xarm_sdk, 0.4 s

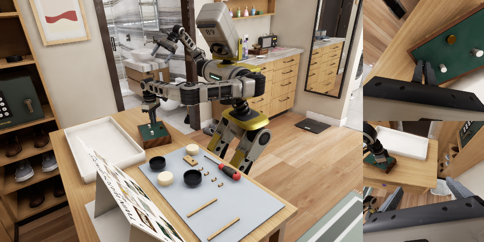R 266 -392 1155, 73 7 -68, 38 -86 33, 110. L 443 -108 877, 0 0 -100, 78 62 0, 7. Base. Camera 751 995 1408, -36 -83 -43, -90 43 -8
right.set_servo_cartesian([266.1, -391.6, 1155.2, 154.1, -41.3, 41.7])
right.set_gripper_position(850)
left.set_servo_cartesian([443.1, -108.1, 877.3, -179.9, -0.2, 128.5])
left.set_gripper_position(56)
base.move(0.0, 0.0, 0.0)

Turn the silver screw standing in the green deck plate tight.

right.set_servo_cartesian([266.1, -391.5, 1155.2, 154.0, -41.3, 41.7])
left.set_servo_cartesian([443.1, -107.9, 877.4, -180.0, -0.1, 128.7])
left.set_gripper_position(172)
